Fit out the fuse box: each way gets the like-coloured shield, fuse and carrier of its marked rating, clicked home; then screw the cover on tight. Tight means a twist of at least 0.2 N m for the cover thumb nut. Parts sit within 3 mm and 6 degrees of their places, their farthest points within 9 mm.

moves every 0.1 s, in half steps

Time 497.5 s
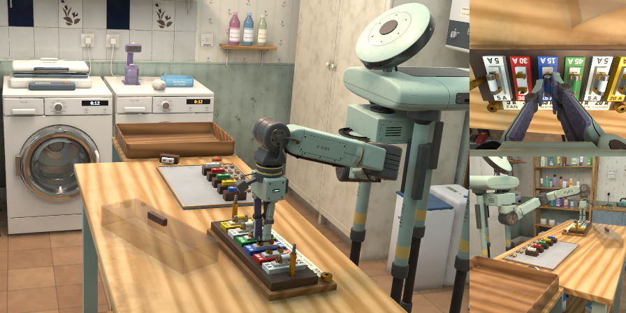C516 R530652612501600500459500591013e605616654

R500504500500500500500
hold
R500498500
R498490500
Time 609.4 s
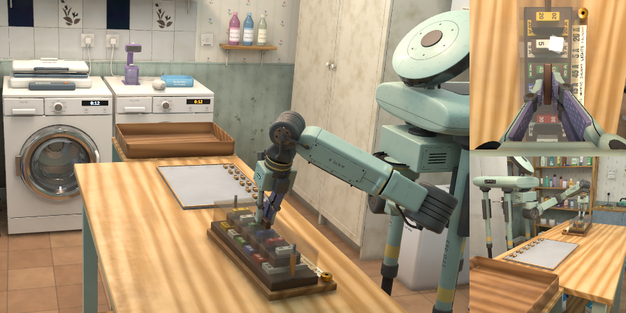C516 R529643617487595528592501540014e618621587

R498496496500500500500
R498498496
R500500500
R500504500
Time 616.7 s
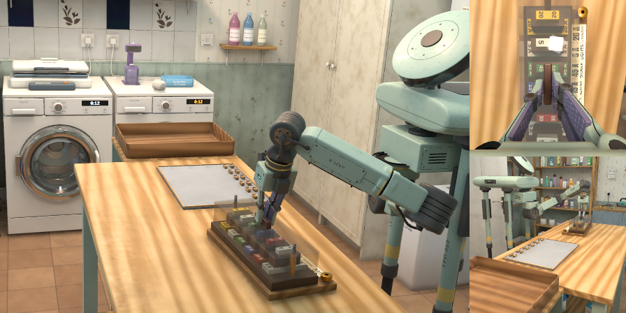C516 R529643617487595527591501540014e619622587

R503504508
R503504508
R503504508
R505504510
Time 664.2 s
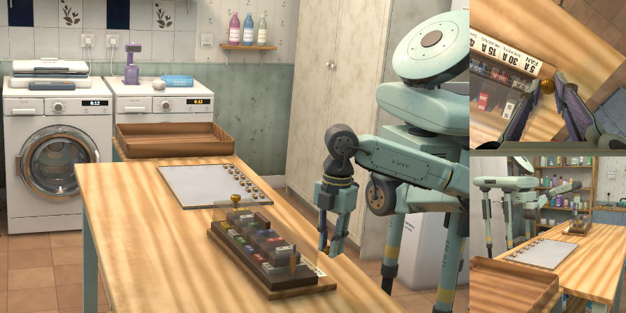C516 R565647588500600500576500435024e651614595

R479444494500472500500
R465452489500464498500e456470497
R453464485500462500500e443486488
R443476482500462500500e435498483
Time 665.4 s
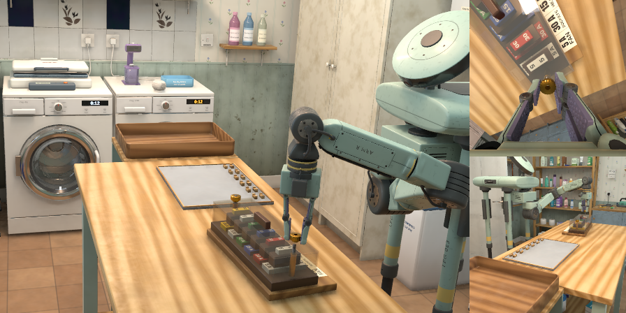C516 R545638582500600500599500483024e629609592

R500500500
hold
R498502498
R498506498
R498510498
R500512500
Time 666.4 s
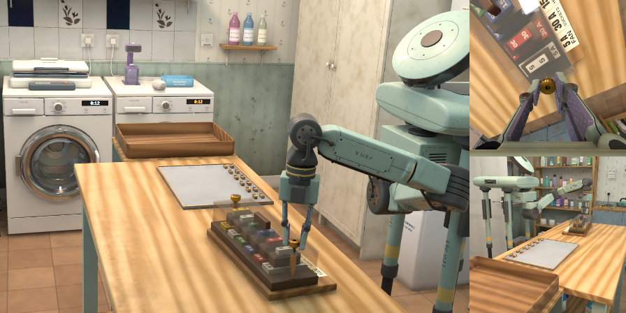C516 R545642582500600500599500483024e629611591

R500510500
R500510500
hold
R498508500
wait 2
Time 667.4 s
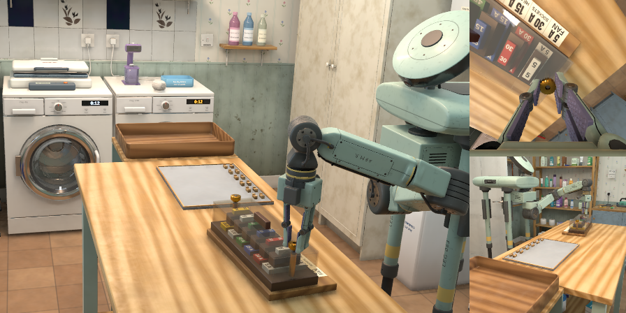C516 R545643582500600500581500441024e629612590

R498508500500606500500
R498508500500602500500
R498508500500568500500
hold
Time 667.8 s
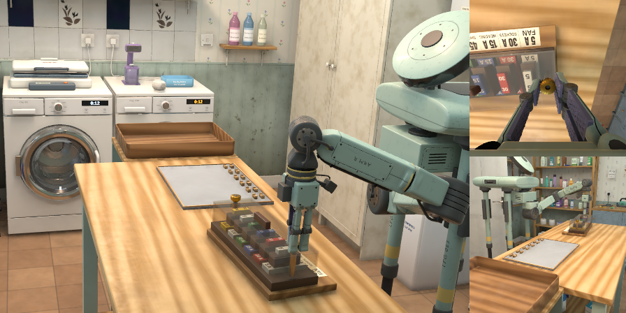C516 R545643581500600499530500405024e628617588

hold
R496506500500502500500
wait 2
R498500500
hold
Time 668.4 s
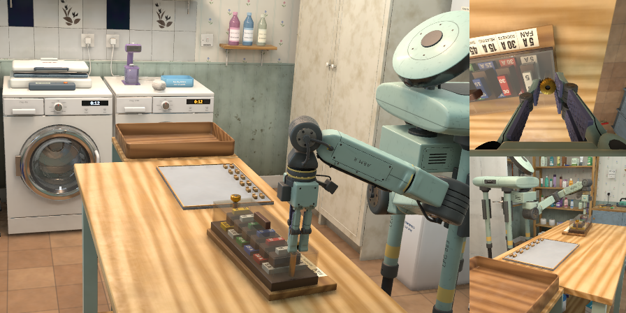C516 R545643581500600500527500404024e628617588

hold
hold
R500500500
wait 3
R500500500500494500511e502490504
R498504500500458500500e513462515
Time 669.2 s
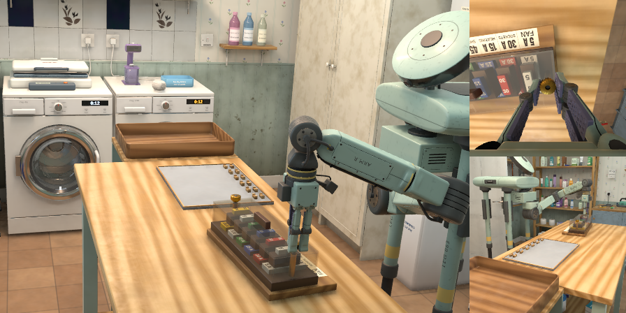C516 R545643582500600500530500405026e628616589

R498506500500416500500
R498504500500392500500
R500502500500388500500
R500500500500390500500e502488506
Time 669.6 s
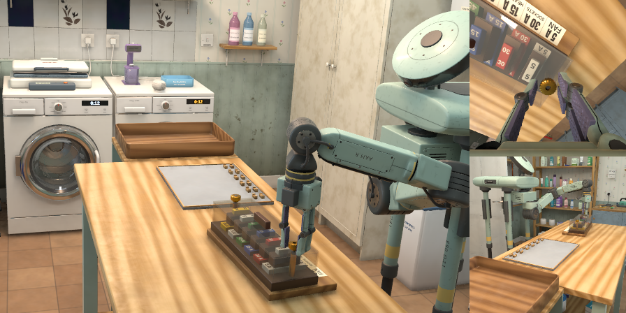C516 R545644581500600500586499450036e630608592

R500500500500390500500e500500500
R500500500500390500500e498504498
R500500500498390500500e500502500
R500500500498390500500e500504498
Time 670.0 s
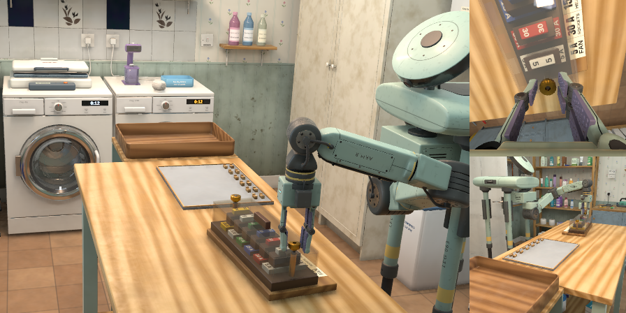C516 R544644582500600500597500525036e630608592

R500500500500390500500e500500500
R500500500500390500500e500498500
R500500500500388500500e500500500
R500500500500392500500e500498500
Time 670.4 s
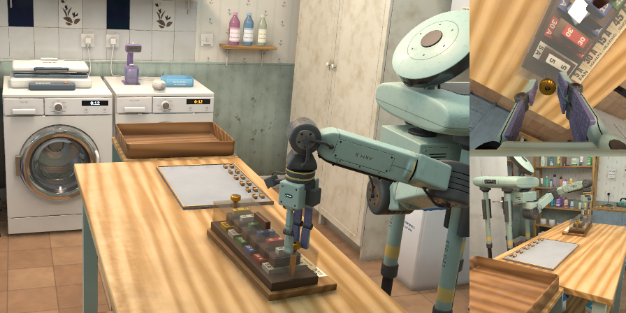C516 R544644582500600500552500586036e630608592

R500500500500390500500e502498502
R500500500500388500500e502500500
R500500500500392500500e500504498
R500500500500392500500e500504498
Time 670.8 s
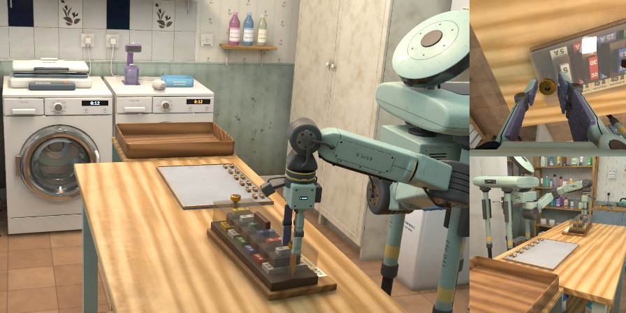C516 R544644582500600501477499597036e630608592

R500500500498390500500e500502500
R500500500498388500500e502500500
R500500500500388500500e500502500
R500500500500388500500e500500500
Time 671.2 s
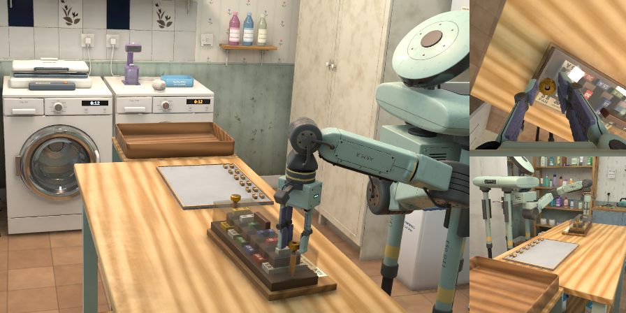C516 R544644582500600500415499553036e630609592

R500500500500388500500e500496502
R500500500500390500500e500498500
R500500500500390500500e500504498
R500500500500392500500e500500500
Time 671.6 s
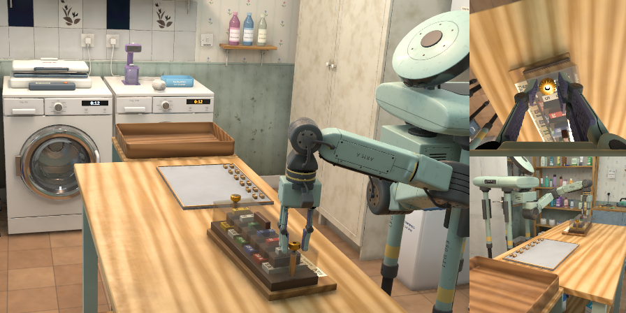C516 R544644581500600500402500479036e631609592

R500500500500388500500e500496502
R500500500500388500500e500498502
R500500500500404500481e498506496
R500500500500474500500
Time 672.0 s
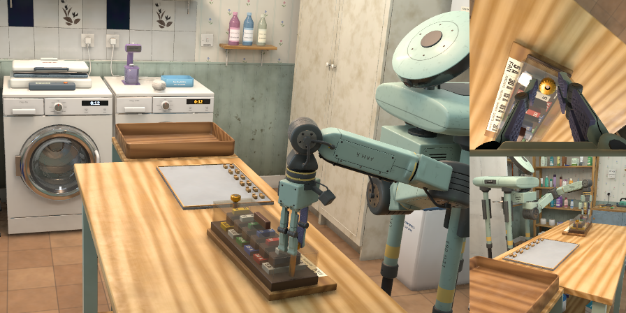C516 R544644581500600500439500421033e631609592

R500500500500554500500
R500502500500602500500
R498500500500612500500e496514494
R498500500500610500500
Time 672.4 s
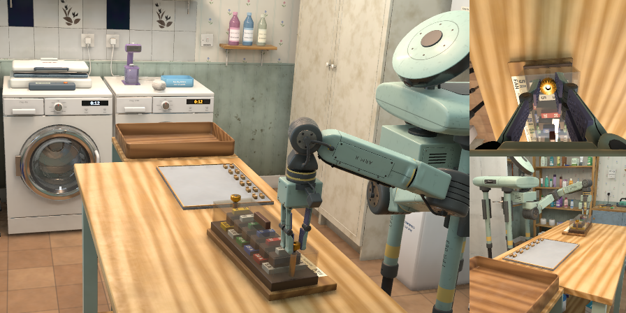C516 R545644582500600500403500476024e629613590

R498500500500612500500e500500500
R498500500500612500490e498500500
R498500500500612500500e498500500
R498500500502612500500e500496502
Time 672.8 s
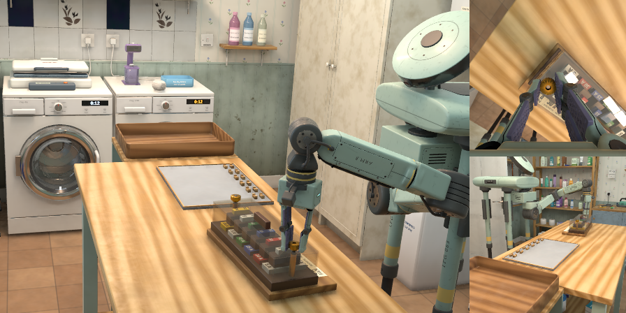C516 R545644581500600500414500551024e629613590

R498500500502612500500
R498500500500612500500e500496502
R498500502500614500500e498500500
R498500502502614500500e500494502
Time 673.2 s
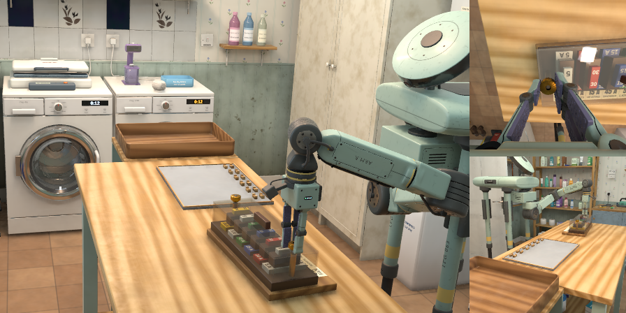C516 R545644581500600500474500597024e629613590

R498500502502612500500e498498500
R498500502502612500500e498500500
R498500502502612500500e498496502
R498500502502610500500
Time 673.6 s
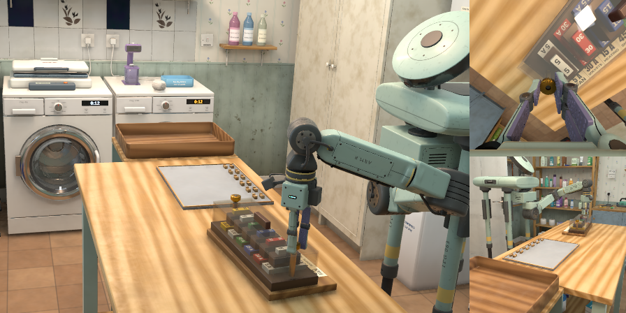C516 R545644581500600500549500587024e629613590

R498500502502610500500e502496502
R500500502502614500500
R500500502502612500500e500496502
R500500502502610498500e498498500
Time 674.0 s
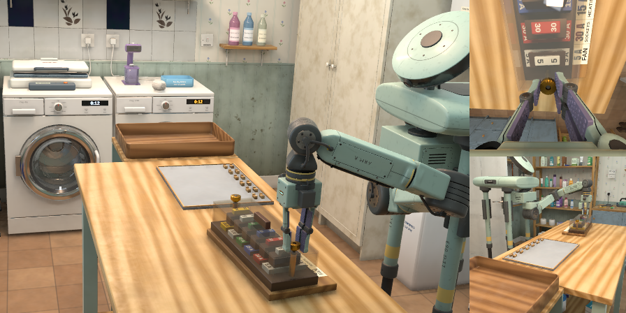C516 R544644581500600500596500527024e629613590

R500500502500612498500e498498500
R500500502500612500500e500498500
R500500502500612498500
R500500502500612498500e500494502
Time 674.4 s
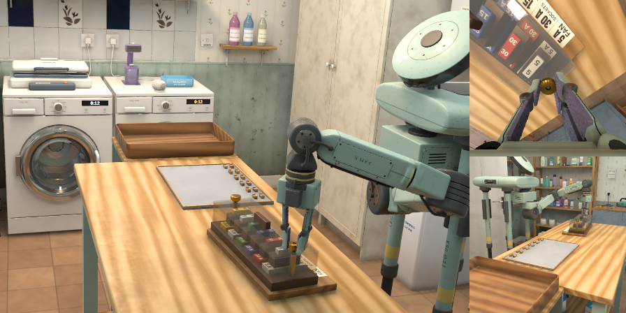C516 R544644581500600499588500452024e629613590

R500500500500612498500e500496502
R500500500500612498500
R500498500500602498500
R500498500500568500500
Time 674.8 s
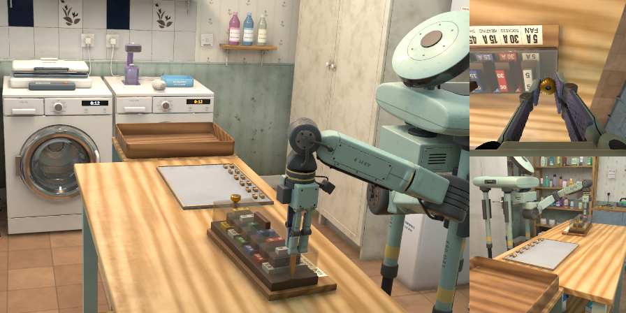C516 R544644582500600500532500405024e628615589

hold
hold
R500498500500500500500
R500498500500494500511
R500498500500458500500
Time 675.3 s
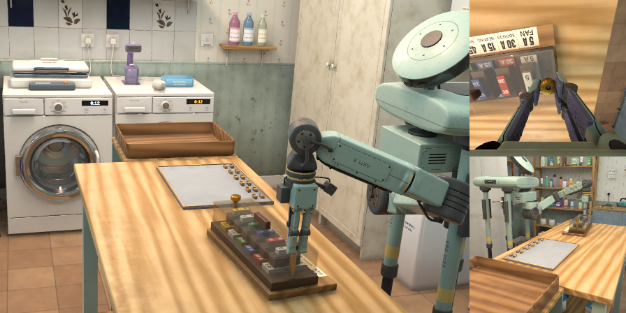C516 R544644582500600500528500404024e628616589

R500498500500416500500
R500500500500394500500
R500502500500392500500e509464515
R502500498500390500500
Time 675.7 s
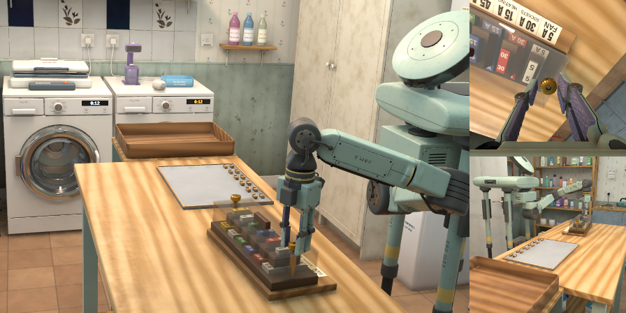C516 R544644582500600500581500441035e629611591

R502500500500388500500e507480510
R500500500500388500500e500500500
R498500500500390500500e498502498
R500500500500390500500e500498500
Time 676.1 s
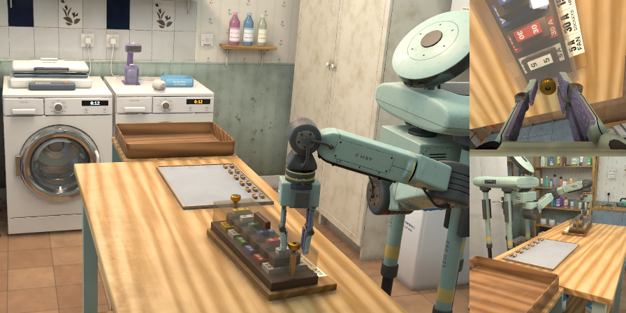C516 R544644581501600500599499516035e630609592

R500500500500390500500e500496502
R500500500500390500500e500500500
R500500500498388500500e500502500
R500500500498392500500e500504498
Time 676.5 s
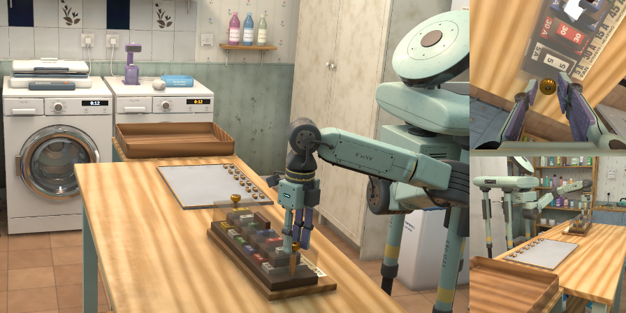C516 R544644581500600500560500580035e630608592

R500500500500388500500e500506498
R500500500500390500500e500500500
R500500500500390500500e502500500
R500500500500390500500e502500500
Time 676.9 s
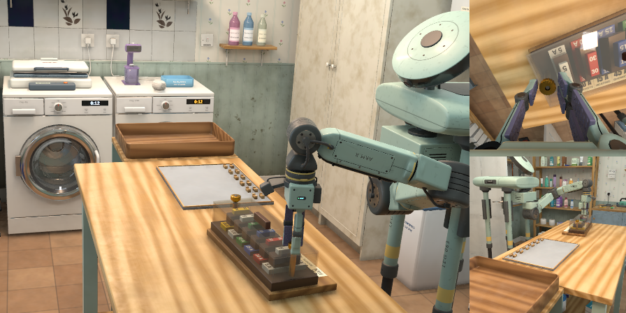C516 R544644581500600500486500599035e630609592

R500500500500390500500e502498502
R500500500500390500500e502498502
R500500500500390500500e502500500
R500500500500388500500e502502500
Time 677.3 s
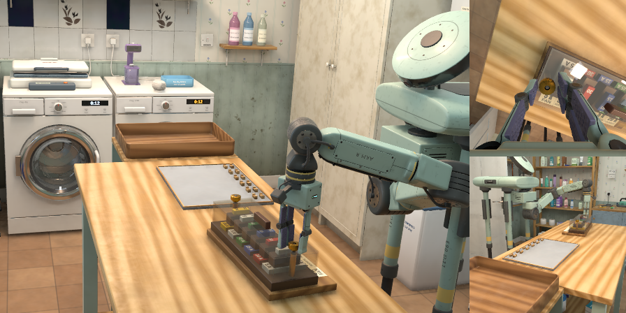C516 R544644582500600501421499562035e630608592

R500500500500388500500e502500500
R500500500500388500500e500500500
R500500500500390500500e500502498
R500500500500388500500e500504498
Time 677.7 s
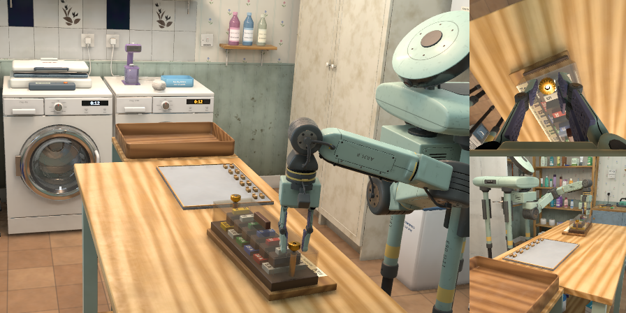C516 R544644581499600501401499488035e631609592

R500500500500390500500e500498500
R500500500500392498500e500498502
R500500500500404498481e498498502
R500500500500476500500
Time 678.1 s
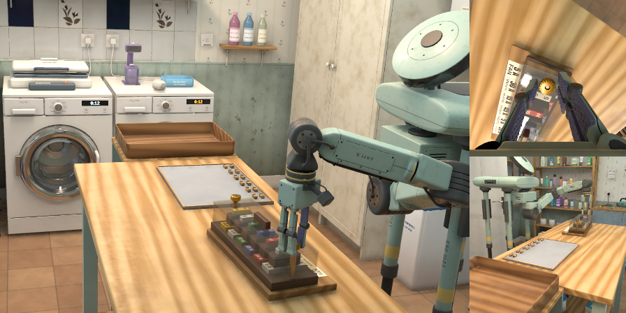C516 R544644581500600500435500424035e630608592

R500500500500554500500
R500500500500600500500
R498500500500612500500e493520490
R498500500500610500500e498508496
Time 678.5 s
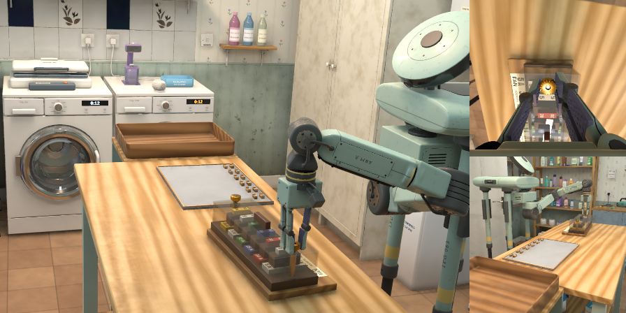C516 R545644582500600500406500467025e629613590

R498500500500612502500e498506496
R498500500500612500500e500500500
R498500500500614500500
R498500500502612500500e500492504
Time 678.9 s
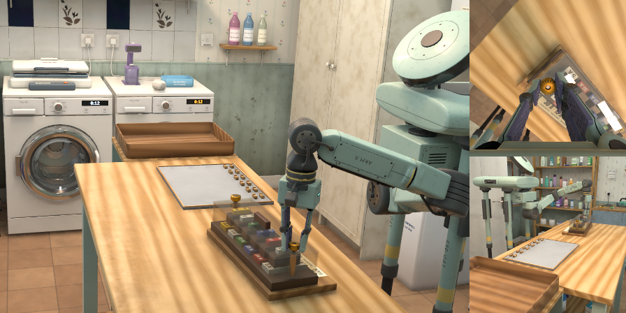C516 R545644581500600500410500543024e629614590

R498500500502610500500
R498500500500612502500e500494502
R498500500500612502500e500500500
R498500502500610500500e498500500
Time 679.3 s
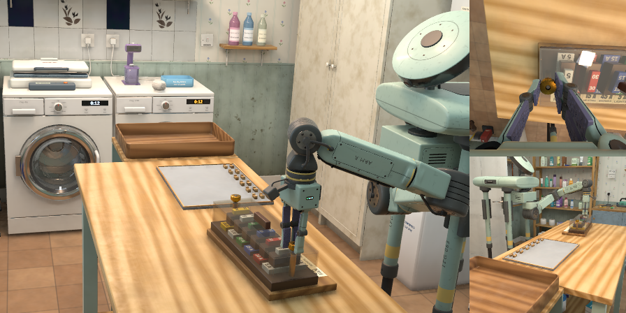C516 R545644581500600500465500594024e629613590

R498500502502612500500e498498500
R498500502502610500500
R498498502502612500500e500494502
R498498502502612500500
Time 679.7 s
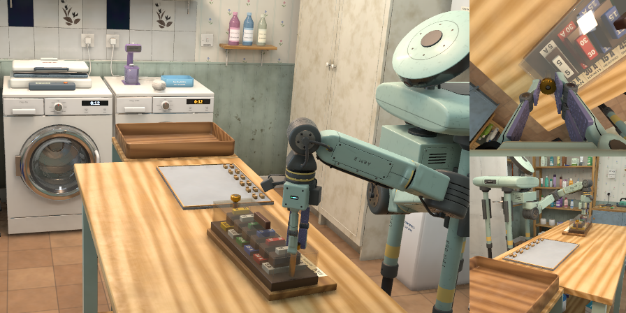C516 R545644581501600500542500591024e629613590

R498498502502610500500e502494504
R500498502502610500500e502496502
R500498502502610500500e502500500
R500498502502610500500e502496502
